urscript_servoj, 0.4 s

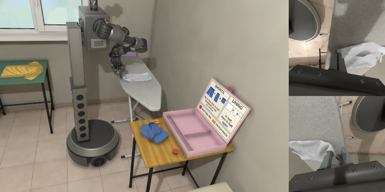R joints 68 -10 -134 123 -79 -61 146, 283 -47 133, 35 19 -92, -94 8 -34, 30. L joints 63 10 -126 120 -51 -65 89, 300 58 109, 32 -24 -92, 94 -8 35, 2. Torso joints 946. Base. Camera -282 -1744 1049, 37 76 -53, 92 -38 9
servoj([1.1905, -0.1790, -2.3457, 2.1461, -1.3849, -1.0699, 2.5542]) # right
rq_move(185) # right
servoj([1.0932, 0.1753, -2.1953, 2.0898, -0.8875, -1.1299, 1.5537]) # left
rq_move(250) # left
set_torso([0.946])
set_base([0.000, 0.000, 0.0000])

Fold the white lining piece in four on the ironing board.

servoj([1.3430, -0.0433, -2.2590, 2.2100, -1.2139, -0.9370, 2.3208]) # right
rq_move(175) # right
servoj([1.0983, 0.1729, -2.1884, 2.0863, -0.9096, -1.1107, 1.5696]) # left
rq_move(255) # left
set_torso([0.945])
set_base([0.000, 0.000, 0.0002])
